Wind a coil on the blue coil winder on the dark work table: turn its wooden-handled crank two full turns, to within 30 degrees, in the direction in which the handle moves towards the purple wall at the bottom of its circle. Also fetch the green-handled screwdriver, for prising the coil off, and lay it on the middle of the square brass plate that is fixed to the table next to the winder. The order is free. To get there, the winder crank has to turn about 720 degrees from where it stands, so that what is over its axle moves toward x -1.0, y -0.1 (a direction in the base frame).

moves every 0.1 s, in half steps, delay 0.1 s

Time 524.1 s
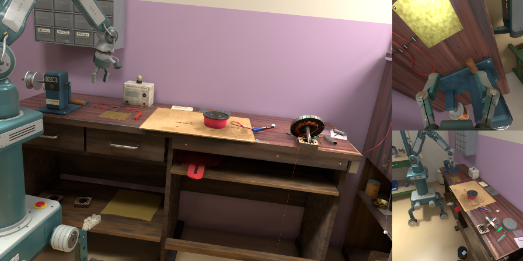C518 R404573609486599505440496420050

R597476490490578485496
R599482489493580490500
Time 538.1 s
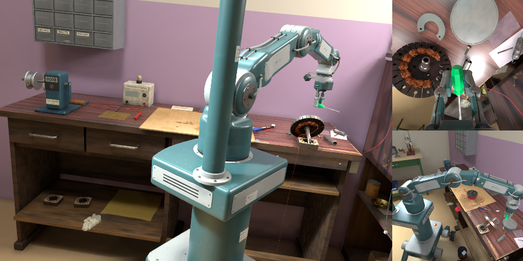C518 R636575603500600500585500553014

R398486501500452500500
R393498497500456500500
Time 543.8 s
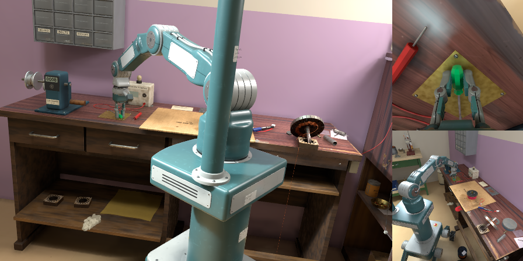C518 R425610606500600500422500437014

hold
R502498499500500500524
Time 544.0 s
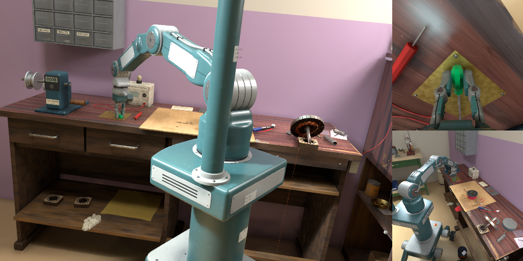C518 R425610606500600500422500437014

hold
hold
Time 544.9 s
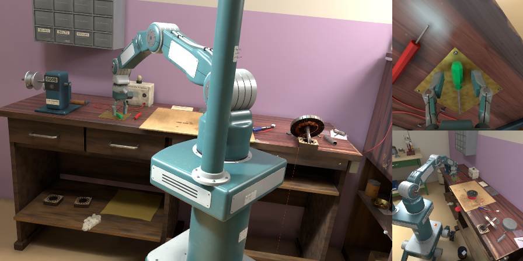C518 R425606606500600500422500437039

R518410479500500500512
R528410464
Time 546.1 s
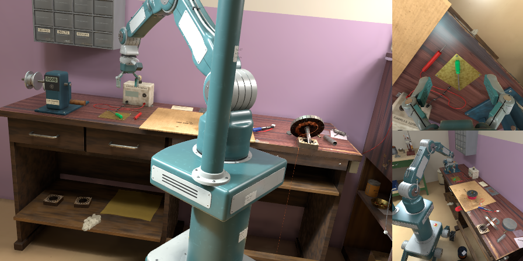C518 R436575592500600500422500437070

hold
hold
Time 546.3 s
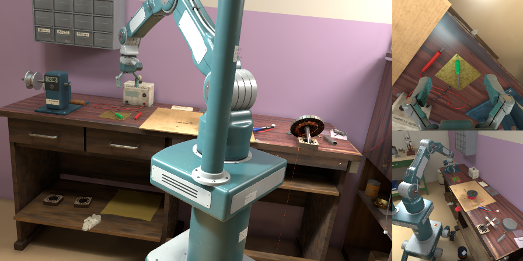C518 R436575592500600500422500437070

hold
hold
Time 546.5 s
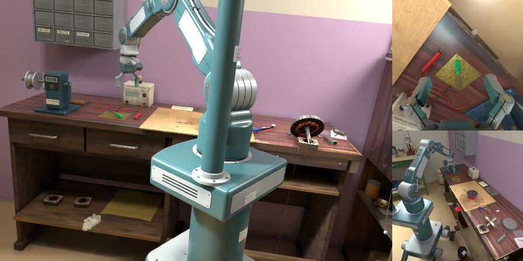C518 R436575592500600500422500437070

done
